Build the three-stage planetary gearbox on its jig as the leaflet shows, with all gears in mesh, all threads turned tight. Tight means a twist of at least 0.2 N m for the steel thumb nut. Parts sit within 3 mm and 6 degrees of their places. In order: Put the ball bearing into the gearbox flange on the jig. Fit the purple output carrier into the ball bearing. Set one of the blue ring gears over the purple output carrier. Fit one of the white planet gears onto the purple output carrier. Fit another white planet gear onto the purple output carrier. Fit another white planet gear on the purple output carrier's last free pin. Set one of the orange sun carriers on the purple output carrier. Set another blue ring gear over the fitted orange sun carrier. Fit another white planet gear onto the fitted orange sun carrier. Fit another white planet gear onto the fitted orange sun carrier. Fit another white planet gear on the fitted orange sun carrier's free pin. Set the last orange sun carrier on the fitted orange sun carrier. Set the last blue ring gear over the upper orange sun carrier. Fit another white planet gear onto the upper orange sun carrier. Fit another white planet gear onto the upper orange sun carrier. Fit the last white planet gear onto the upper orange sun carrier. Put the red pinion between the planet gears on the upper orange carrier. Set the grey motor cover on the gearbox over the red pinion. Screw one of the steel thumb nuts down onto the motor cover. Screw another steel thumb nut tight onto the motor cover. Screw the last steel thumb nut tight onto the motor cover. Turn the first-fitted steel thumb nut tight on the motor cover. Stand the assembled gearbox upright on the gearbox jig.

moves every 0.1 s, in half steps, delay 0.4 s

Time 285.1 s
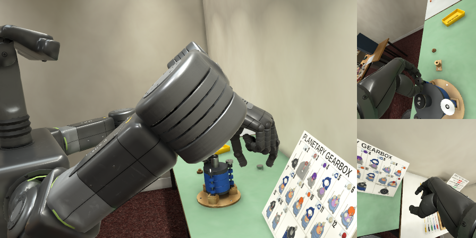C515 R532570422500600500595500468022t515522624i515572626m506544574r490540566l478539559e503524351 L512623574500600500561500421021t516473625i524438626m506437625r490460566l478461559e450574540

L497498500499604499500t500488497i499507498m500504498r500500497l500500498
L497498500499604499500r500500497l501499498
L499498499500604500500l500499498
L499498499500604500500r500499497l500499498e433500521
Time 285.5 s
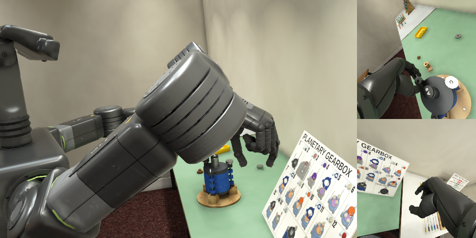C515 R532570422500600500595500468022t515522624i515572626m506544574r490540566l478539559e503524351 L512623574500600500501500400019t516472624i524438626m507437625r490460562l479460556e435572551

L499498499499600499500l500500498
L497496500499594499500
L499496501499588499500i499508497m499505498r499499499l500499498
L500498500500584497500
